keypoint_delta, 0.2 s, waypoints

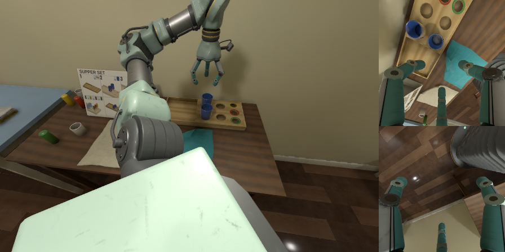R 428 319 -127, 0 100 0, -42 0 91, 142, tips 0 -82 147, 71 41 147, -71 41 147. L 72 292 512, 0 100 1, 79 0 -62, 75, tips 0 45 146, 39 -23 146, -39 -23 146. Base. Head 65 50. Camera 597, 0 77 64, 100 0 0

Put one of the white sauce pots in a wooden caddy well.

R500500500 L497562490503499496496500501t500500500i500500500m500500500 B500500500
